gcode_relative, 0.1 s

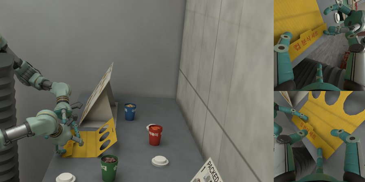R 425 -196 47, 45 59 -67, 12 -78 -61, 72, tips 0 -44 146, 38 22 147, -37 23 146. L 401 -89 54, -6 -82 -57, 1 -57 82, 142, tips 0 82 147, 72 -45 146, -71 -41 147. Base. Camera 288 -1488 683, 30 91 -29, 96 -29 6

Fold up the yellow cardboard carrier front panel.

T1 G91 G1 X0.0 Y0.0 Z0.0 A0.0 B0.0 C0.0 S78.3
T2 G91 G1 X0.2 Y0.3 Z-0.3 A0.3 B-0.2 C0.1 S142.1
T2 M100 (index) -1.2 1.2 0.7
